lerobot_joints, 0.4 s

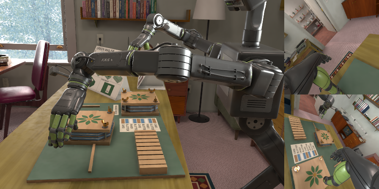R joints 106 64 -80 105 105 -74 -2, 463 -238 271, 0 0 -100, 69 72 0, 65, tips 15 7 124, 21 87 125, 4 87 125, -13 87 121, -27 90 109. L joints 105 28 -115 58 73 -92 105, 632 346 153, 0 3 -100, -22 -98 -3, 96, tips 15 12 123, 21 -106 124, 4 -106 125, -13 -107 121, -28 -103 103. Torso joints 396. Base. Camera 350 1026 508, 7 -95 -31, -100 -9 2
{"right_j1.pos": 105.6, "right_j2.pos": 64.2, "right_j3.pos": -80.3, "right_j4.pos": 105.1, "right_j5.pos": 104.6, "right_j6.pos": -74.1, "right_j7.pos": -2.1, "right_grip.pos": 68, "right_thumb_x.pos": 15.1, "right_thumb_y.pos": 6.8, "right_thumb_z.pos": 124.5, "right_index_x.pos": 20.8, "right_index_y.pos": 87.1, "right_index_z.pos": 125.5, "right_middle_x.pos": 3.7, "right_middle_y.pos": 86.9, "right_middle_z.pos": 125.4, "right_ring_x.pos": -13.0, "right_ring_y.pos": 87.3, "right_ring_z.pos": 121.1, "right_little_x.pos": -27.2, "right_little_y.pos": 89.6, "right_little_z.pos": 108.9, "left_j1.pos": 104.7, "left_j2.pos": 28.0, "left_j3.pos": -114.8, "left_j4.pos": 57.9, "left_j5.pos": 73.2, "left_j6.pos": -92.2, "left_j7.pos": 104.8, "left_grip.pos": 100, "left_thumb_x.pos": 15.3, "left_thumb_y.pos": 12.0, "left_thumb_z.pos": 123.0, "left_index_x.pos": 21.0, "left_index_y.pos": -105.8, "left_index_z.pos": 124.2, "left_middle_x.pos": 4.1, "left_middle_y.pos": -106.5, "left_middle_z.pos": 125.3, "left_ring_x.pos": -12.5, "left_ring_y.pos": -106.9, "left_ring_z.pos": 121.2, "left_little_x.pos": -27.7, "left_little_y.pos": -102.7, "left_little_z.pos": 103.2, "t1.pos": 395.7, "forward.pos": 0.0, "left.pos": 0.0, "turn_left.pos": 0.0}

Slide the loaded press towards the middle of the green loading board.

{"right_j1.pos": 105.6, "right_j2.pos": 64.3, "right_j3.pos": -80.3, "right_j4.pos": 105.1, "right_j5.pos": 104.6, "right_j6.pos": -74.1, "right_j7.pos": -2.2, "right_grip.pos": 68, "right_thumb_x.pos": 15.2, "right_thumb_y.pos": 6.5, "right_thumb_z.pos": 124.5, "right_index_x.pos": 20.7, "right_index_y.pos": 87.3, "right_index_z.pos": 125.5, "right_middle_x.pos": 3.8, "right_middle_y.pos": 87.1, "right_middle_z.pos": 125.4, "right_ring_x.pos": -12.9, "right_ring_y.pos": 87.5, "right_ring_z.pos": 121.1, "right_little_x.pos": -27.1, "right_little_y.pos": 89.6, "right_little_z.pos": 108.9, "left_j1.pos": 104.7, "left_j2.pos": 28.0, "left_j3.pos": -114.8, "left_j4.pos": 58.0, "left_j5.pos": 73.2, "left_j6.pos": -92.3, "left_j7.pos": 104.9, "left_grip.pos": 100, "left_thumb_x.pos": 15.5, "left_thumb_y.pos": 11.7, "left_thumb_z.pos": 122.8, "left_index_x.pos": 21.0, "left_index_y.pos": -105.8, "left_index_z.pos": 124.3, "left_middle_x.pos": 4.1, "left_middle_y.pos": -106.7, "left_middle_z.pos": 125.3, "left_ring_x.pos": -12.5, "left_ring_y.pos": -107.1, "left_ring_z.pos": 121.1, "left_little_x.pos": -28.0, "left_little_y.pos": -104.7, "left_little_z.pos": 102.6, "t1.pos": 395.7, "forward.pos": -0.2, "left.pos": -3.3, "turn_left.pos": 5.6}
